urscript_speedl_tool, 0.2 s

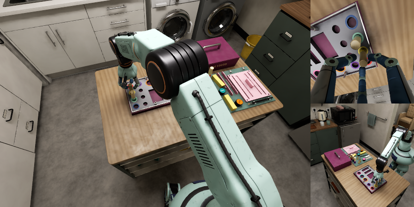R -130 612 488, 0 100 0, -85 0 53, 32, tips 0 -24 146, 21 12 147, -21 12 146. Base. Head 7 59. Camera 700, 0 85 52, 100 0 0

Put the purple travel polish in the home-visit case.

speedl(in_tool([-0.036, -0.036, -0.116, 0.00, 0.00, 0.00]), a=5)
rq_move(197)
set_thumb([0.000, 0.000, 0.000])
set_index([0.000, 0.000, 0.000])
set_middle([0.000, 0.000, 0.000])
set_base([0.000, 0.000, 0.00])
set_head([0.00, 0.00])
